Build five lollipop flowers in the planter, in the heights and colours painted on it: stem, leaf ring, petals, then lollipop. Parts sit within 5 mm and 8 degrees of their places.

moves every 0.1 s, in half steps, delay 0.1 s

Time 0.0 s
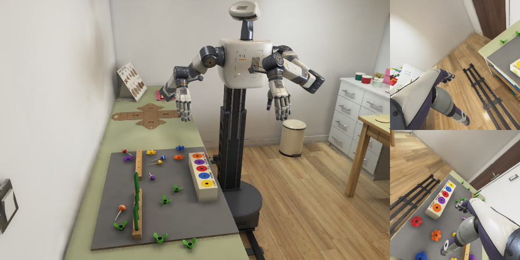C524 R488635601500600500516500401096t515488623i521606624m504606625r487607622l472604602e457632689 L584609543500600500484500599096t515512623i521394624m504394625r487393622l472396602e646592609

hold
R497500493
R496498482
R490496463
R484494444
R480492429
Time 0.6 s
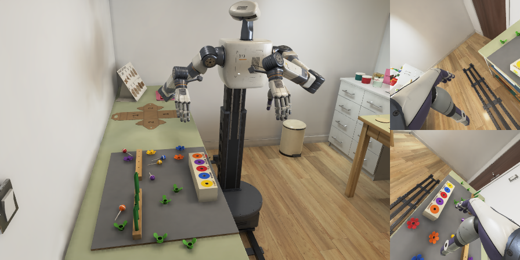C524 R486635596500600500516500401096t515488623i521606624m504606625r487607622l472604602e455631685 L584609543500600500484500599096t515512623i521394624m504394625r487393622l472396602e646592609

R477490422
R477490419
R477492419
R479492423
R481492430
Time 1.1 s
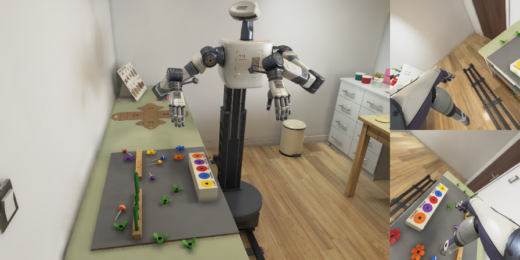C524 R480633575500600501516501401096t515488623i521606624m504606625r487607622l472604602e448623668 L584609543500600500484500599096t515512623i521394624m504394625r487393622l472396602e646592609

R484492444
R490494463
R494496481
hold
hold
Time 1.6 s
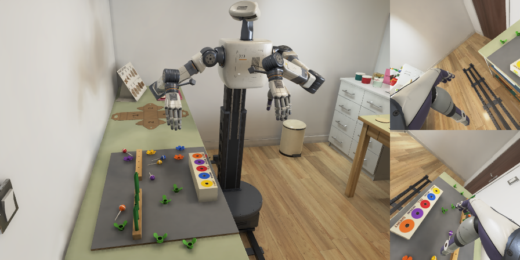C524 R477631565500600500516500401096t515488623i521606624m504606625r487607622l472604602e446618658 L584609543500600500484500599096t515512623i521394624m504394625r487393622l472396602e646592609

hold
hold
B501500499
B504500495
B510500486
B518500476
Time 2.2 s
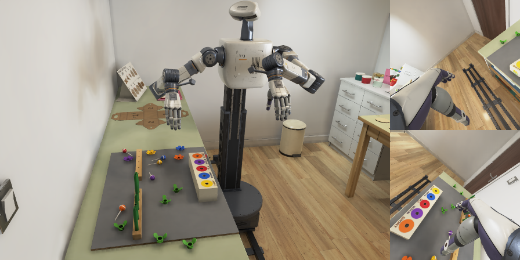C524 R477631565500600500515500401096t515488623i521606624m504606625r487607622l472604602e446618658 L583609542500600500485500599096t515512623i521394624m504394625r487393622l472396602e645592608

B526501467
B532501459
B539502450
B545505443
B551507436
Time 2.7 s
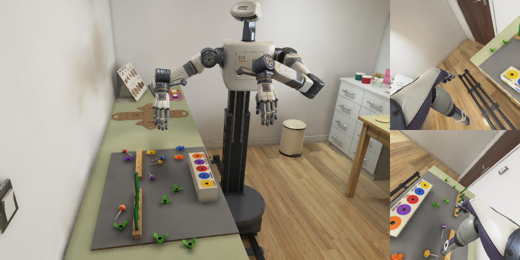C524 R462631564500600500502500400096t515488623i521606624m504606625r487607622l472604602e444618660 L565609527500600500498500600096t515512623i521394624m504394625r487393622l472396602e635592584

B556510431
B560515427
B563519423
B564523420
B564527418
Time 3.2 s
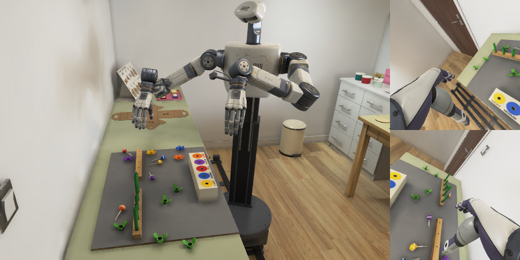C524 R440631566501600500476500403096t515488623i521606624m504606625r487607622l472604602e448618664 L529609504500600500524500597096t515512623i521394624m504394625r487393622l472396602e612592540

B562531419
B560535419
B555537422
B551539424
R502500501 B545539428
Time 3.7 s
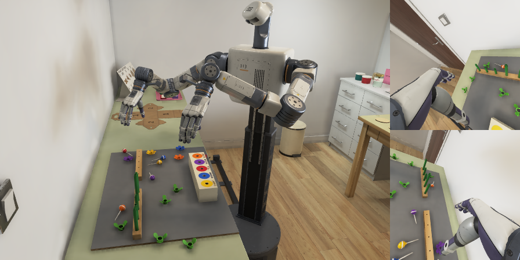C524 R426631574501600500447500415096t515488623i521606624m504606625r487607622l472604602e463618665 L492610488500600500552500585096t515512623i521394624m504394625r487393622l472396602e582592498

B538537434
B533535440
B528532446
B521528455
B516523463
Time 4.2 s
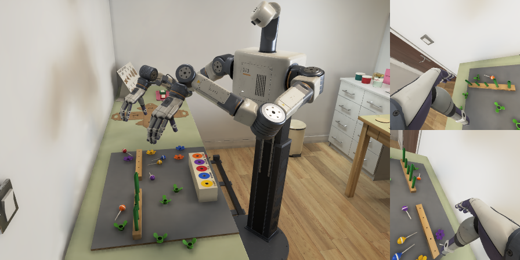C524 R425631584500600500430500429096t515488623i521606624m504606625r487607622l472604602e483618665 L470609486500600500570500571096t515512623i521394624m504394625r487393622l472396602e558592473

B512518471
B507512481
B504506491
hold
hold
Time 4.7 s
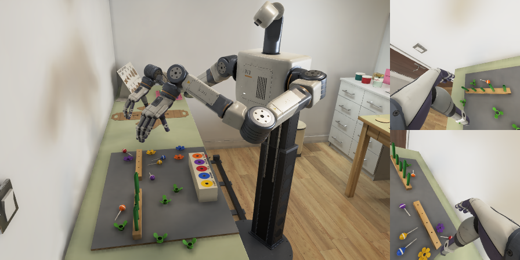C524 R428631590500600500422500437096t515488623i521606624m504606625r487607622l472604602e493618664 L461609487500600500578500563096t515512623i521394624m504394625r487393622l472396602e549592467

hold
hold
hold
hold
hold
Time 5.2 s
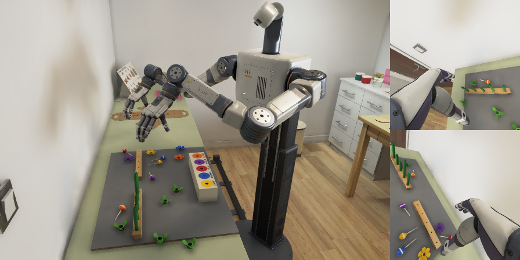C524 R427631591500600500422500437096t515488623i521606624m504606625r487607622l472604602e493618664 L461609487500600500578500563096t515512623i521394624m504394625r487393622l472396602e549592467

hold
hold
R500504500 L500504500
R500516500e500516500 L500516500e500516500
R500534500e500534500 L500534500e500534500
R500548500e500546500 L500548500e500548500
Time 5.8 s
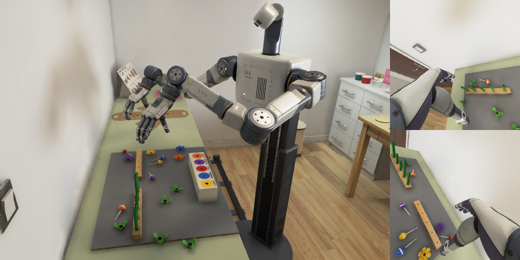C524 R428634591500600500422500437096t515488623i521606624m504606625r487607622l472604602e493619664 L461612487500600500578500563096t515512623i521394624m504394625r487393622l472396602e549593466

R498556499e503550500 L498556499e503552500
R500554500e503548500 L500554500e503550500
R500548500e503546500 L500548500e500546500
R500540500e500542500 L500540500e500542500
R500538500e498540499 L500538500e500540500
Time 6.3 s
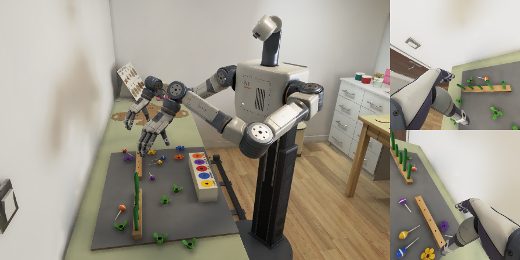C524 R427646590500600500422500437096t515488623i521606624m504606625r487607622l472604602e493632664 L461624487500600500578500563096t515512623i521394624m504394625r487393622l472396602e550606466

R500538500e497540500 L500538500e500540500
R500538500e497542500 L500538500e498540499
R500528500e494536501 L500528500e497534500
R500514500 L500514500
hold
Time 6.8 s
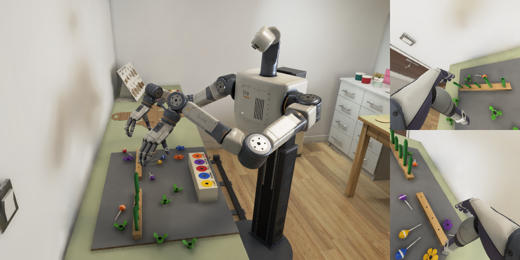C524 R427656590500600500422500437096t515488623i521606624m504606625r487607622l472604602e493642664 L461634487500600500578500563096t515512623i521394624m504394625r487393622l472396602e549616466

hold
hold
hold
hold
hold
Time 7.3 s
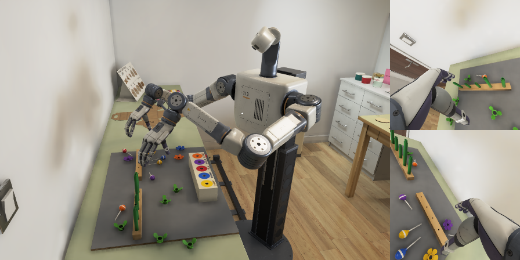C524 R427656590500600500422500437096t515488623i521606624m504606625r487607622l472604602e493643664 L461634487500600500578500563096t515512623i521394624m504394625r487393622l472396602e549616467

Li501500500r500507501l500501501
Li502500500m501500500r500533498l502518507
Li502500500m502500500r502561474l505549500
Lr502555453l507562474
Lr504530452l505543454
Lr502505472
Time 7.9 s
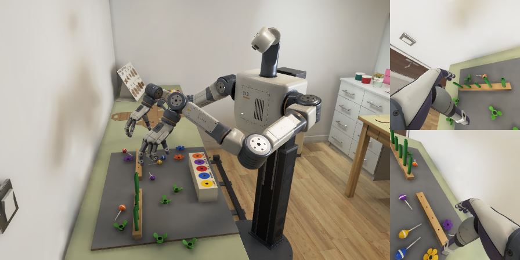C524 R427656590500600500422500437096t515488623i521606624m504606625r487607622l472604602e493643664 L461634487500600500578500563096t515512623i523394624m506394625r489453597l475446602e549616467

Lr500501489l501500480
Lr500500495
R500496500 L498504496t500490501i501514501m500511500l501500496
R500484500 L494510488500502500500t500488501i501515501m500512500r500500498l500500498
R500468500 L488518476500504500500t500487501i500513500m500512500
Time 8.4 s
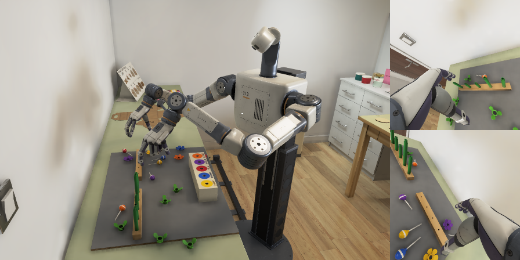C524 R427656590500600500422500437096t515488623i521606624m504606625r487607622l472604602e493643664 L461634487500600500578500563096t515510624i523398625m506396625r490460567l479461561e549617466

R500454500 L481526464500508500500t500488500i500511500m500512500
R500442500 L477530456500508500500t500487500i500512500m500512500
R500438500 L475532452500510500500t500488500i500512500m500512500
R498440499 L475530452499510502500t500489500i500512500m500512500
R498440499 L475530452499510502500t500490500i500505500m500512500
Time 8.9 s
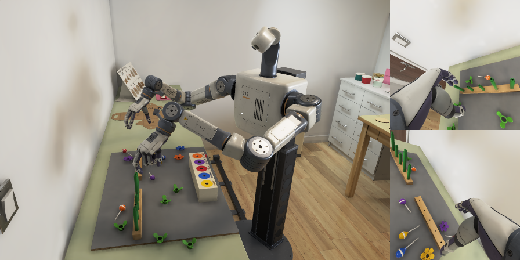C524 R427643591500600500422500437096t515488623i521606624m504606625r487607622l472604602e487636664 L456641478501600500582499558055t515489624i524421625m506417625r490460566l479461560e551618465

R500446500 L476532455499510502500t500490500i500505500m500505500
R500462500 L476532455502512501500t500498500i500504500m500505500
R499478502 L476534455502512501500t500497500
R500490500 L476534455499510502500
L478538459499510502500t501490498i499504499m500505498r500500498l500500498
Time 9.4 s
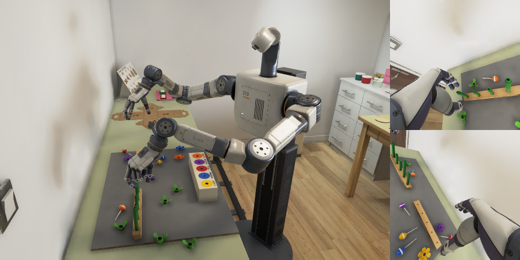C524 R427632591500600500422500437096t515488623i521606624m504606625r487607622l472604602e483628664 L450649466500600500587500549035t515479625i524430625m506429625r490460566l479461560e551620465

L480542463499510502500t500498500i500501500m500502500r500500499l501500500
L485542469500508500500i500499500m501500500r500500501l500500501
L488538479500506500500r500500501l500500501
L494534488499504502500m500499500
L498528496499504502500
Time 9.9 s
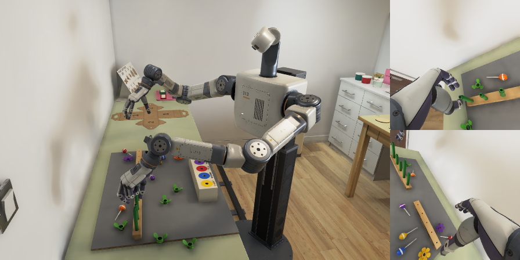C524 R427631590500600500422500437096t515488623i521606624m504606625r487607622l472604602e483628664 L445659457500600500591500542030t515475624i524431625m507431625r490460566l479461560e550622468

L500520497
L498512499
L500508500
hold
hold
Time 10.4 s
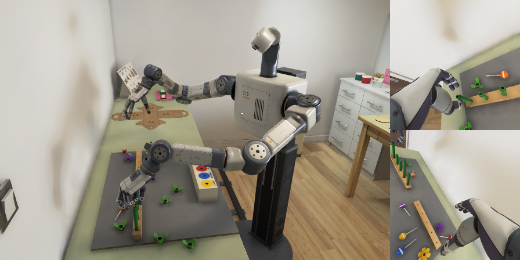C524 R427631590500600500422500437096t515488623i521606624m504606625r487607622l472604602e483628664 L445664456500600500591501541030t515476624i524430625m506430625r490460566l478461560e550624469

hold
L504516495t500494500i500505500m500504500
L504530491
L503542492501498498500i500505500m500504500e502508501
L500542497t500495500i500505500m500504500
L500536500i500505500m500504500
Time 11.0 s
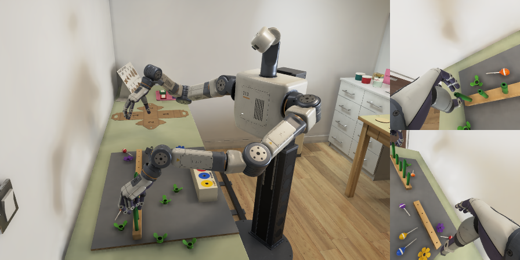C524 R427631590500600500422500437096t515488623i521606624m504606625r487607622l472604602e483628664 L446668455500600500591500541021t515471625i524434625m506434625r490460566l478461560e551625469

L502526501t500496500i500505500m500504500
L500516500t500495500i500505500m500505500
L500510500t500495500i500505500m500505500
Lt500495500i500505500m500505500
Lt499500500i500506500m500499500
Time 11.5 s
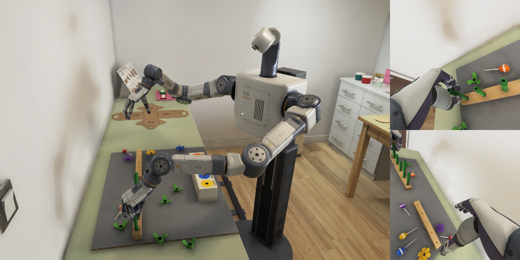C524 R427631590500600500422500437096t515488623i521606624m504606625r487607622l472604602e483628664 L446675455500600500591500541008t516465625i524443626m506440625r490460566l478461560e551627470

Li500506500
Lt500493498i499502499m500503499
Lt501490497i499502498m500505498r500500497l501500497
Lt501493498i499500499m500504499
Lt500493498i499502498m500504498r500500497
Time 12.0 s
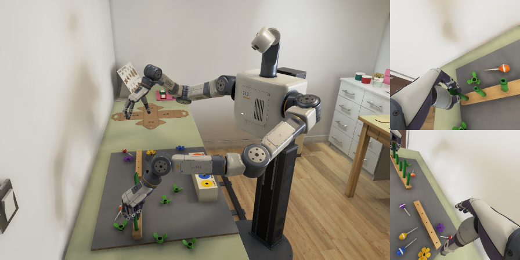C524 R427631590500600500422500437096t515488623i521606624m504606625r487607622l472604602e483628664 L446676455500600500591500541005t515463625i524447626m506441626r490460565l479461559e551628470

Li499502499r500500497l500500498
Lt499494498l500500498
Lr500499498l500499498
L500496500
L500490500
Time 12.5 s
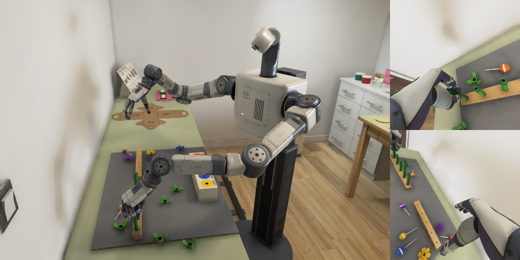C524 R427631590500600500422500437096t515488623i521606624m504606625r487607622l472604602e483628664 L446676455500600500591500541004t515463624i523446625m506440625r490460561l479460555e551628470

L500478500m500505498r499499499l500500499
L500466500
L500456500500502500500
L502450501500504500500
L509446511500508500500
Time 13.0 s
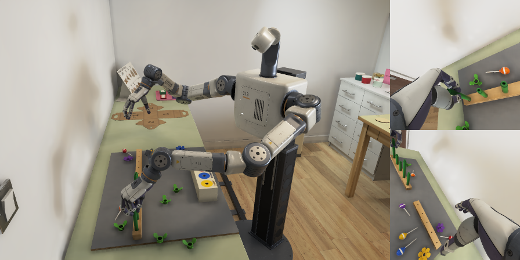C524 R427631590500600500422500437096t515488623i521606624m504606625r487607622l472604602e483628664 L446669455500600500591500541004t515463624i523446625m506441625r490459560l478460554e551625468

L523448526500514500500
L538452542500520500500
L553458560500524500500t498494498
L563466573501528498500t498493498m500506498r500499499e547508462
L567472578501530498500t499492498r500499498l500499499
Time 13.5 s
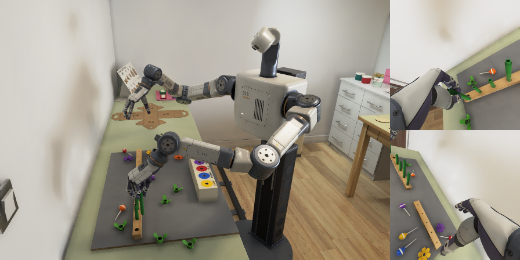C524 R427631590500600500422500437096t515488623i521606624m504606625r487607622l472604602e483628664 L453656464500600499596501528004t515463624i523446625m506441625r490459560l478460554e557625462

L569478579501532498500
L570484580501534498500m499507497r500499498l500499498
L570488580501534498500
L570490580501534498500
L569492582501536498500
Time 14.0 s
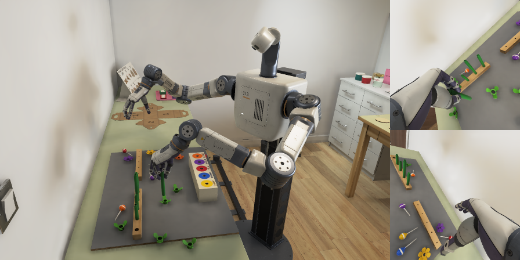C524 R427631590500600500422500437096t515488623i521606624m504606625r487607622l472604602e483628664 L471651484500600499600500500004t515463625i523446625m506441626r490457557l478459552e568628455

L571494583501536498500
L569496582503534500500
L572500581504534498500e520508492
L572502581502534497500
L571504583501532498500
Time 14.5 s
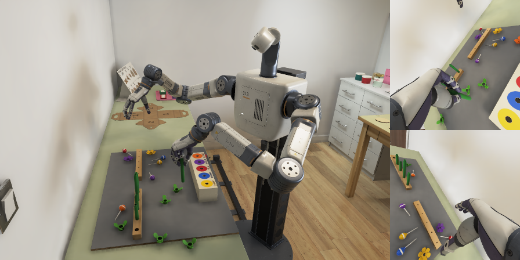C524 R427631590500600500422500437096t515488623i521606624m504606625r487607622l472604602e483628664 L489649505500600500595500470004t515463625i523446625m506441626r490457557l478459552e574631453

L569508582501530498500
L569514579501530498500
L560518568501526498500t498493498i500501500
L542518548501518498500t498495498m500506498l501500501
L521514525500510500500r500501501
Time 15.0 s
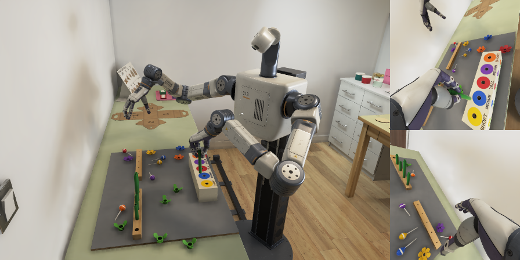C524 R427631590500600500422500437096t515488623i521606624m504606625r487607622l472604602e483628664 L505651524500600500585500447004t515463625i523446625m506441626r490457557l478459552e576635454

L509514511t499494498
L502512504501502498500r500501501l500501501
L500510503
L500508500
L500508500
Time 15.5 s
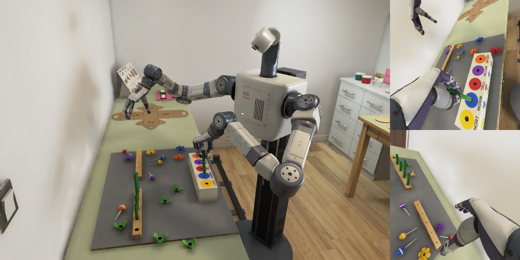C524 R427631590500600500422500437096t515488623i521606624m504606625r487607622l472604602e483628664 L510655529501600500581499441004t514463625i523447625m506441626r490458558l478459553e576637455

L498506499
hold
hold
hold
L503502500499500504500
L507504500500500510500
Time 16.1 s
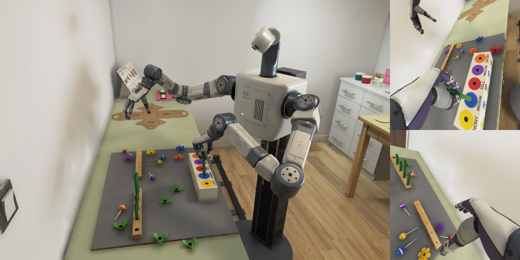C524 R427631590500600500422500437096t515488623i521606624m504606625r487607622l472604602e483628664 L509656529501600500581499442004t514463625i523447625m506441626r490458558l478460553e577638455

L510508500499500512500
L507510500
L501510498
L498512499
L500512500
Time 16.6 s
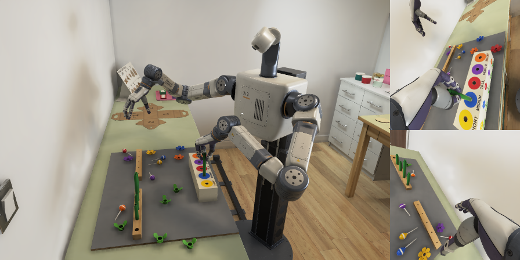C524 R427631590500600500422500437096t515488623i521606624m504606625r487607622l472604602e483628664 L511658529495600500581504442004t514463625i523447625m506441626r490458558l478460553e581640454

L502512501
L500512500
L500512500
L500512500
L500512500
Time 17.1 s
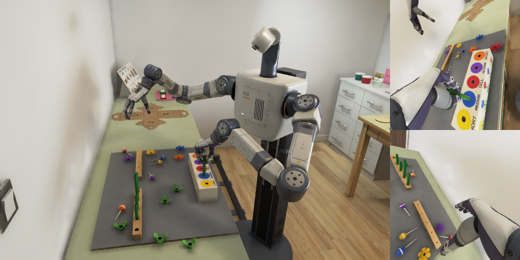C524 R427631590500600500422500437096t515488623i521606624m504606625r487607622l472604602e483628664 L510661529495600500581504442004t514463625i523447625m506441626r490458558l478460553e582642455

L500512500
L500512500
L500512500
L500510500
hold
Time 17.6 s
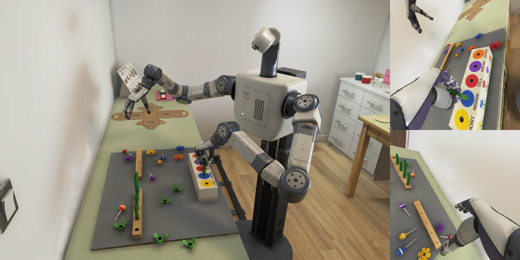C524 R427631590500600500422500437096t515488623i521606624m504606625r487607622l472604602e483628664 L511665529495600500581504442004t514463625i523447625m506441626r490458558l478460553e583643455

hold
hold
Lt499497499m500503499
L500496500t500499500i500501500m500501500
L500492500t500502500i500498500m500498500
L500488500t500504500i500495500m500496500
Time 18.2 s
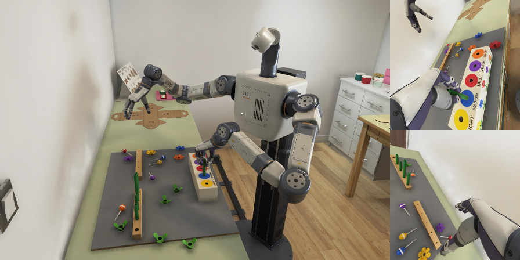C524 R427631590500600500422500437096t515488623i521606624m504606625r487607622l472604602e483628664 L511665529495600500581504442006t514464625i523447625m506440626r490458558l478460553e584643455

L500480500t500509499i500488500m500491499r500500502l500500501
L500472500t501512499i500485500m500489499r500501504l501501504
L498466499t501509500m500493500r500501505
L497466498500498500500t501504500m501498500r500501505l501501504
L490472493500496500500r500501503l500500502
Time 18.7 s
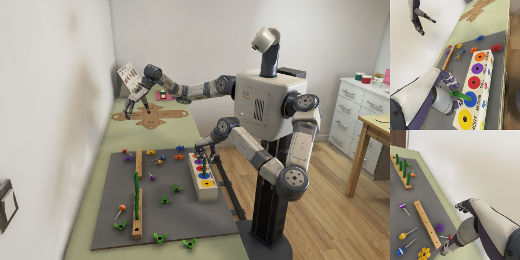C524 R427631590500600500422500437096t515488623i521606624m504606625r487607622l472604602e483628664 L510658529495600500581504442031t515476624i523431625m506429625r490459563l479461557e581641455

L482478484500494500500r500500502l500500502
L458482462501488498500
L435482443501482498500r500500501
L421486431501476498500
L418490429500474500500
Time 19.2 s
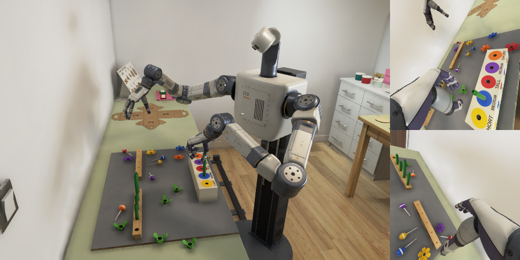C524 R427631590500600500422500437096t515488623i521606624m504606625r487607622l472604602e483628664 L500653520496600500587503451031t515476624i523430625m507430625r490460566l478461559e578636454

L418498429498474499500
L418500429498474499500
L418504429500472500500
L418506429500472500500
L420510430500472500500
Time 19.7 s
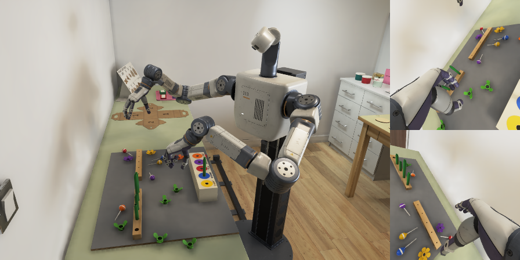C524 R427631590500600500422500437096t515488623i521606624m504606625r487607622l472604602e483628664 L479653501498600499596502473031t515476624i523430625m507430625r490460566l478461559e571633455

L418512429500472500500e465482514
L420516430500472500500
L420520430500472500500
L421526431500474500500
L423532432500474500500
